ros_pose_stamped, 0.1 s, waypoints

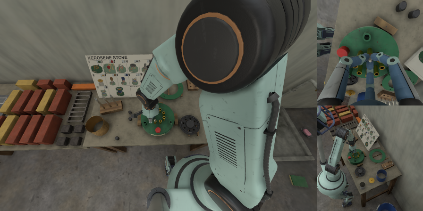R 292 254 113, 1 1 -100, 100 -1 1, 5, tips 0 -10 146, 9 5 146, -9 5 146. Base. Head 0 62. Camera 35 210 747, 46 0 -89, 0 -100 0
pose: {position: {x: 0.2924, y: 0.2543, z: 0.1135}, orientation: {x: 0.712, y: 0.702, z: 0.006, w: 0.001}}
gripper: {position: 0.0051}
thumb: {thumb_x: 0.0000, thumb_y: -0.0105, thumb_z: 0.1456}
index: {index_x: 0.0094, index_y: 0.0048, index_z: 0.1456}
middle: {middle_x: -0.0094, middle_y: 0.0051, middle_z: 0.1459}
base: {forward: 0.0000, left: 0.0000, turn_left: 0.000}
head: {pan: 0.001, tilt: 1.088}

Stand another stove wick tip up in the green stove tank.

pose: {position: {x: 0.2923, y: 0.2544, z: 0.1128}, orientation: {x: 0.712, y: 0.702, z: 0.001, w: 0.001}}
gripper: {position: 0.0146}
thumb: {thumb_x: 0.0000, thumb_y: -0.0160, thumb_z: 0.1457}
index: {index_x: 0.0140, index_y: 0.0082, index_z: 0.1456}
middle: {middle_x: -0.0139, middle_y: 0.0086, middle_z: 0.1459}
base: {forward: 0.0001, left: -0.0002, turn_left: 0.000}
head: {pan: -0.014, tilt: 1.069}
